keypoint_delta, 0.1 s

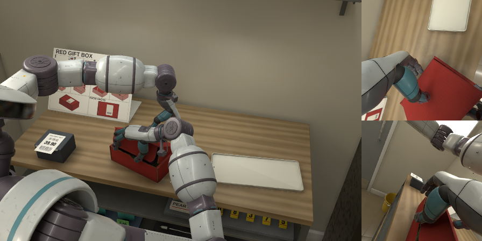R -185 942 1088, -40 90 16, -83 -43 36, 70, tips 19 13 153, 30 103 155, 6 103 154. L -73 953 1208, -51 79 -34, -64 -62 -46, 69, tips 21 -12 153, 30 -101 155, 6 -103 154. Base. Camera 1057, 1 59 81, 100 -2 0

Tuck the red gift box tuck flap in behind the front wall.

R506496509505502499497498502t497500500i500500500m500500500 L499500499503504503498498498t500499500i500505500m500500500 B500500500
